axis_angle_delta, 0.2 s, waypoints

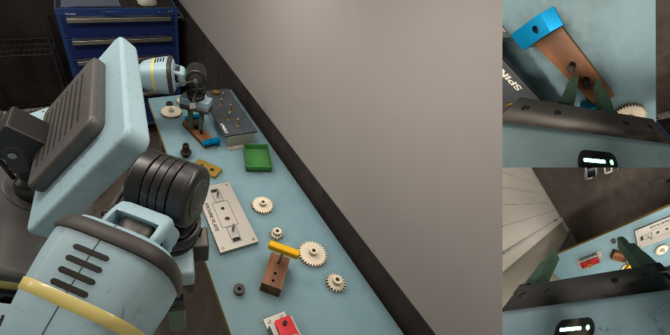R 377 -210 309, 0 0 -100, 0 100 0, 110. L 459 578 38, 0 0 -100, -91 41 0, 29. Base. Camera 390 -459 777, 22 71 -67, 98 -19 11

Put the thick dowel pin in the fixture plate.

right position: 0.0 0.0 0.0
left position: 0.0 0.0 0.0; rotation: 0.00 0.00 1.00 0.5; gripper: 0.0
base: 0.0 0.0 0.0
